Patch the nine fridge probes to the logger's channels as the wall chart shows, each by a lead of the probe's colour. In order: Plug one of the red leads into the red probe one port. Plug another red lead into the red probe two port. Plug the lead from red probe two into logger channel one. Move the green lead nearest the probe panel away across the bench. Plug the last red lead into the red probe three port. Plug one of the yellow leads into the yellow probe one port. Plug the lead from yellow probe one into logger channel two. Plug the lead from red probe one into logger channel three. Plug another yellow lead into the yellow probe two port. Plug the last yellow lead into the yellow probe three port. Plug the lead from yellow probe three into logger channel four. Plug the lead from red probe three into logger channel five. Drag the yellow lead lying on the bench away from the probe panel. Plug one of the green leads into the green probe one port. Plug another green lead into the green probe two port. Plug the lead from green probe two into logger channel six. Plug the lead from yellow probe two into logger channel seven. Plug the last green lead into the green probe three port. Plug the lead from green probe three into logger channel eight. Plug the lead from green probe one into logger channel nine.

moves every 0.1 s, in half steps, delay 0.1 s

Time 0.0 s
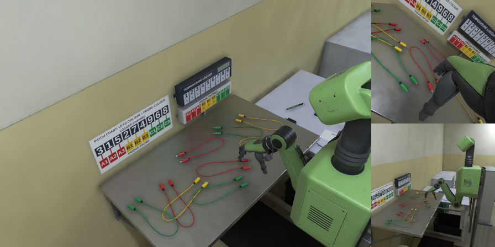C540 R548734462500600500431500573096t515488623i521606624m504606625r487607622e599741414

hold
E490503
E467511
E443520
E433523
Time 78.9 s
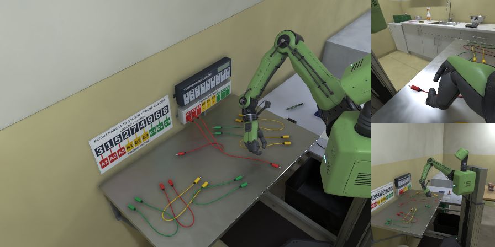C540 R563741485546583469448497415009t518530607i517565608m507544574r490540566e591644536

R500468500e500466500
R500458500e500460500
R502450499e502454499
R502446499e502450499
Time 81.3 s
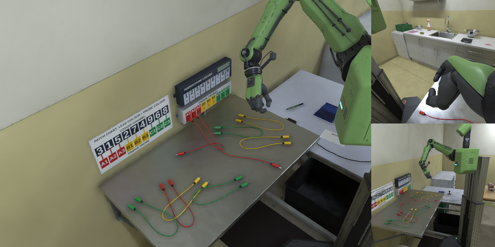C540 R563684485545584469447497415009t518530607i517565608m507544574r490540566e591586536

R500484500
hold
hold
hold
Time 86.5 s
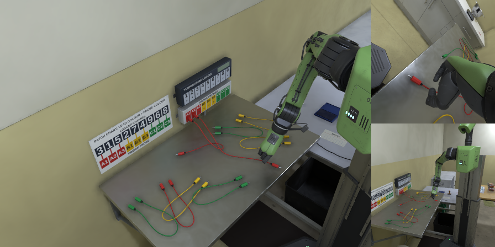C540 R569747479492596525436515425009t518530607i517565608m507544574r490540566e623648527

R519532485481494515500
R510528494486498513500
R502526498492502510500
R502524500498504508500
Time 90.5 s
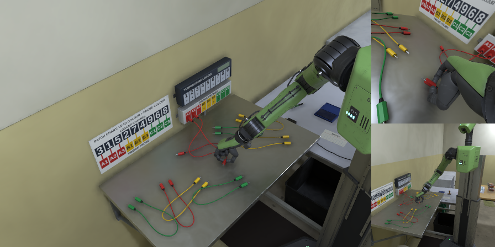C540 R522755484494598484409501541001t518535606i519557609m507545563r489543556e609676512

hold
hold
hold
R500500498500500500500t502518490i504481487
Rt501506497i501493496
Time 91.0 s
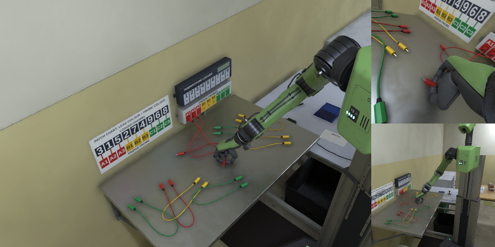C540 R522755484494599484409501540001t518535606i519557609m507545563r489543556e609677512

Rt500499500i500501500
Rt500498500i500502500
Rt500496501i500503500
Rt500495501i500504500
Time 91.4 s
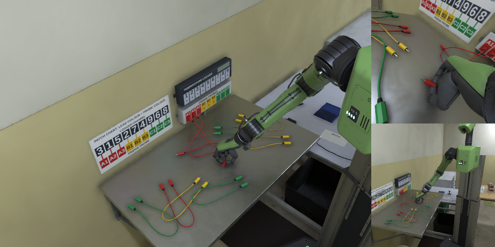C540 R522755484493599484409501540005t518532607i518559609m507545563r489543556e609677511

Rt500495500i499506499m500499505r500498504
R500500500t500499499i499504499m500498507r501498506
Rm500498507r501498507
Rm499500506r500499505
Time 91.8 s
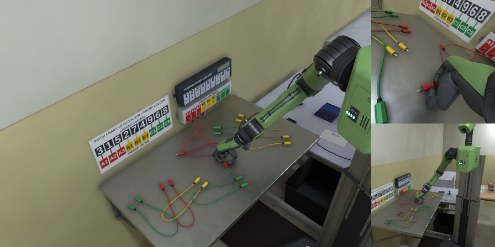C540 R522755484494599484409501540010t518529606i517565608m507543570r490540562e609677511

R500498500r500500504
R500486500m500501503
R500472502500500502500
R504466506
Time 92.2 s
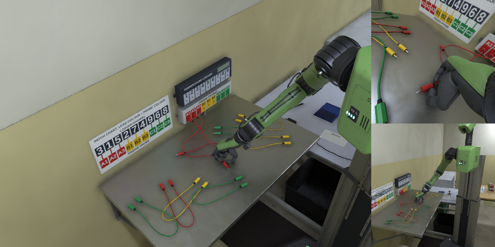C540 R522753484493598484409500540010t517529606i517565608m506543574r490540566e608675514

R507468514
R513468526
R515466533500500498500
R515472529
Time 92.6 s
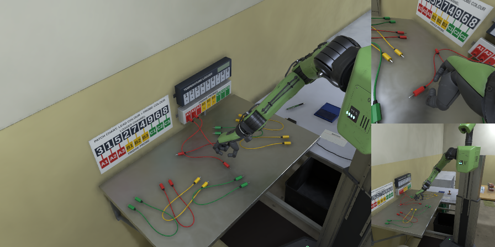C540 R524746489493598484409500541010t517529606i517565608m507544574r490540566e605663523

R513480520500500496500
R508490510
hold
R502500500
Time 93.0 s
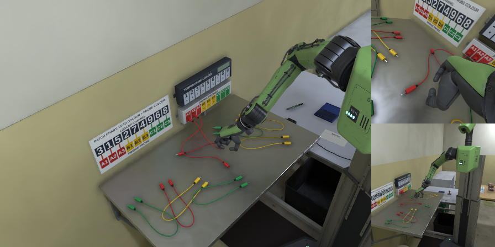C540 R526743492494599484409501541010t518529606i517565608m507544574r490540566e602656527

hold
R498500500500498500500
R488496500496492504500
R478492499492482506500
R468486497488470508500
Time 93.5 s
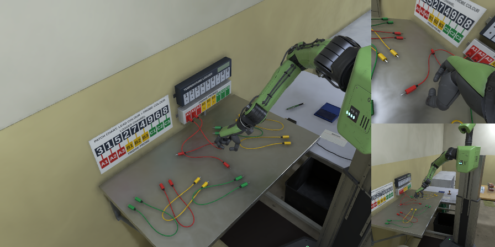C540 R524742492494598482407501537010t518529606i517565608m507544574r490540566e600653529

R460480495484462511500
R460472493482456511500
R464466491480452509500
R474460491480450505500
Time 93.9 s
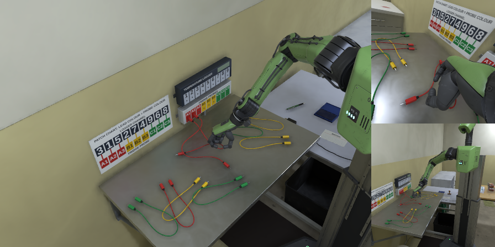C540 R517738490494595469400497509010t517529606i517565608m507544574r490540566e590643532

R482454489478450503500
R488448488478450499500
R496442490478450497500
R504438494480450495500
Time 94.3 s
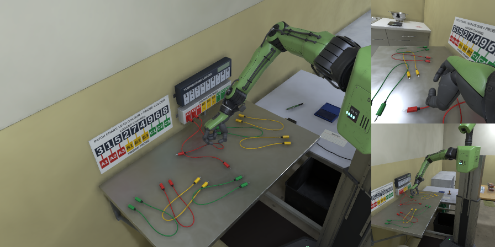C540 R514727488507589455404494474010t518529606i517565608m507544574r490541566e577632533

R510432496480452491500
R514428497482454489500
R516430497481456487500
R512442500486466489500
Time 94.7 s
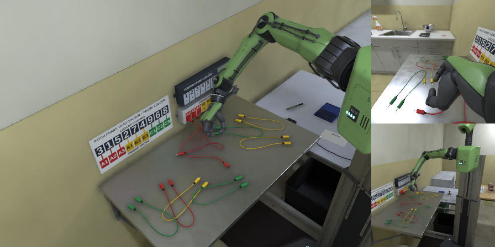C540 R516713487529581450418494443010t518529606i517565608m507544574r490541566e566622530

R510458502490476490500
R508476500
R506492500498496498500
hold
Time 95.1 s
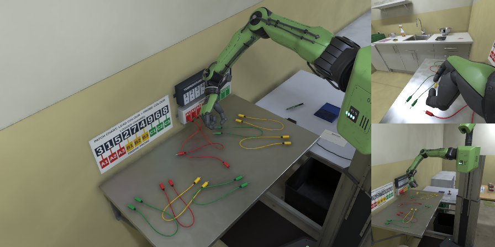C540 R518706487541576450427494432010t518529606i517565608m507544574r490541566e563619528

hold
R500500498
R500506498e498506500
R500518498e498518500
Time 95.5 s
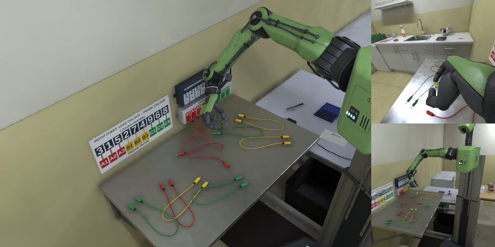C540 R518706487541576450427494432010t518529606i517565608m507544574r490541566e563619528

R500534500e498532500
R500546500e500542500
R498556500e500548500
R498558500e502548500
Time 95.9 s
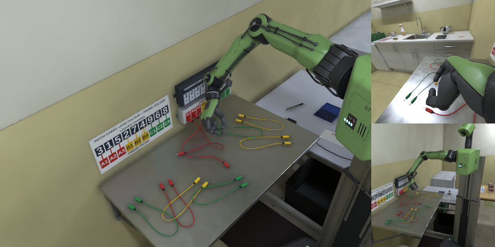C540 R519715487540577450426495432010t518529606i517565608m507544574r490541566e563628529

R498554500e500546500
R498548500e500544500
R498548498e500544500
R496550498e500544500
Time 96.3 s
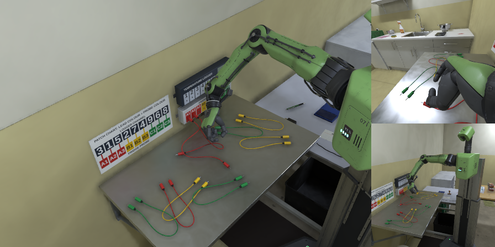C540 R519726487540577450426495433010t518529606i517565608m507544574r490541566e563638529

R498550500e500544500
R498548500e498544500
R498548500e500544500
R498546500e498544500
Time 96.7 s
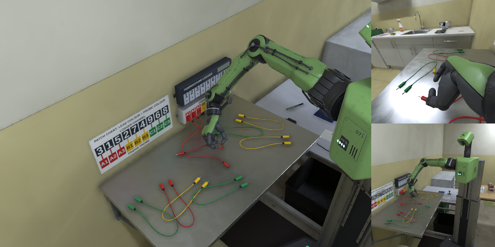C540 R519736487540577450426495433010t518529606i517565608m507544574r490541566e563648529

R498536500e496542498
R498520500e496526498
R498506498
hold
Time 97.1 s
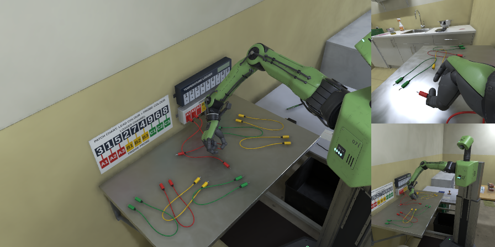C540 R518741487541576450427494432010t518529606i517565608m507544574r490541566e562654528

hold
hold
hold
R504480500494490496500
R504462502492484492500
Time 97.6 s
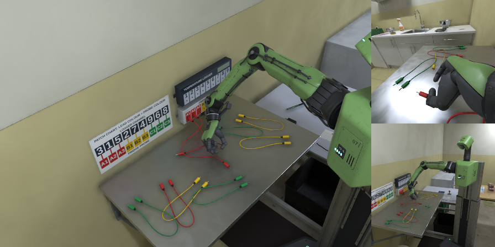C540 R518740487541576450427494432010t517529606i517565608m507544574r490541566e562653528

R492478510500492498500
R483508521510502504500
R481528527516508509500
R483532525516510509500
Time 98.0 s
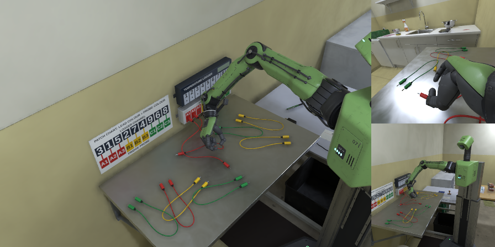C540 R517738490543577453430496429010t518529606i517565608m507544574r490541566e560651527

R489522514510508506500
hold
hold
hold
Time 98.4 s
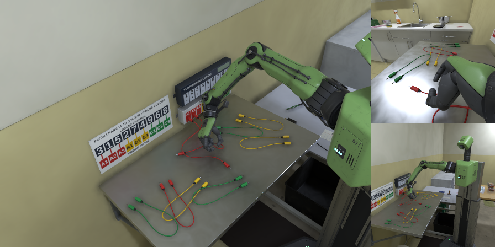C540 R514741493538581456427498432010t518529606i517565608m507544574r490541566e560652527

R511514482
R525528463502500502500
R538544445504502502500
R544548436506504504500
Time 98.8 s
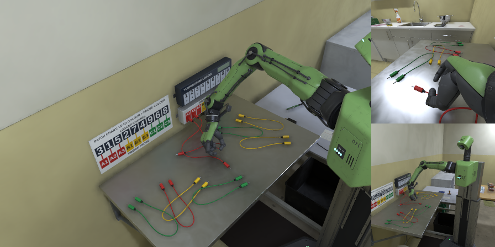C540 R519747486537582457426498432010t518529606i517565608m507544574r490541566e561653528

R532548453510508508500
R515538479514510509500
R504528496514510507500
R500520500510508506500
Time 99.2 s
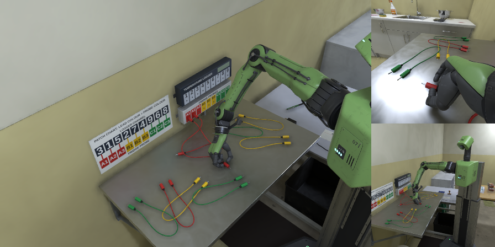C540 R523755480531587462422500437010t518529606i517565608m507544574r490541566e564655529

R500510500506504504500
Ri500499500
Rt500505501i501496501
hold
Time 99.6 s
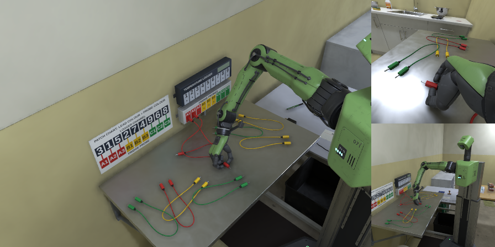C540 R523756480528589464421500438008t518530606i518564607m507544574r490541566e565656529

Ri500496501
Ri500495500
Rt499497500i500498500
Rt499501499i500496499m500500499r500500499
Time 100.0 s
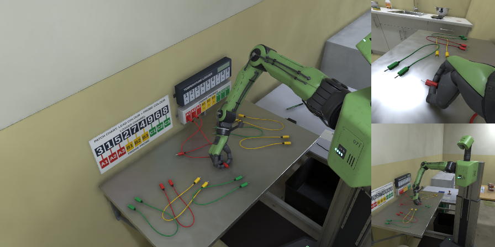C540 R523756480528589464421500438003t519533606i518559607m507544574r490541566e565656529

Rt500506497i501493497m500500497r500500497
Rt500510495i502490495
Rt500510496m500500497r500500497
Rt500510496m500500497r500500497
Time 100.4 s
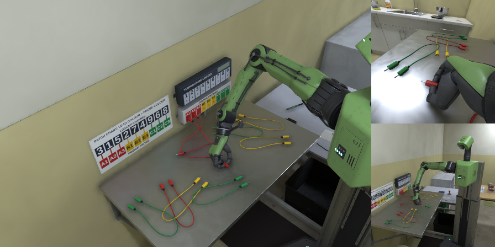C540 R523757480528589464421500438001t519534605i519558606m507544571r490541563e565656529

Ri501491496m500500497
Rm500500497r500500497
hold
R502498500496498498500t501515492i502485492m500500497r500501497
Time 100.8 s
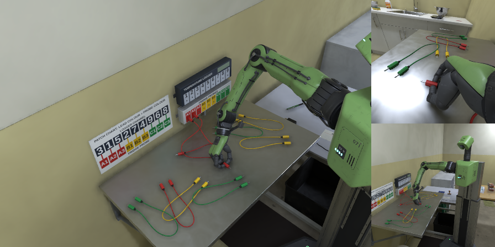C540 R523756480528589464421500438001t518535605i519558607m507544567r490541559e565656529

R500488500492494494500t502521487i504480487m500500497
R500476500488492492500t502520488i503481487m500500497r500501498
R498468498486490493500t502517490i503484490m500501497r500501498
R498452496480486491500t501512494i502488494r500501498
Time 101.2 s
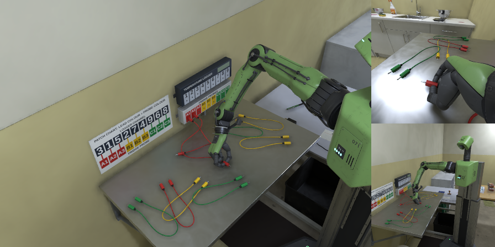C540 R523752480534585459425499434001t518535606i519557607m507544564r490542556e564655529

R494434494474484487500t501510495i502489495
R483416483466484493500t501512494i502488494m500501499r500501499
R471408465460490507500t502514492i503486492r500501500
R464406453459496520500t502517491i503484490
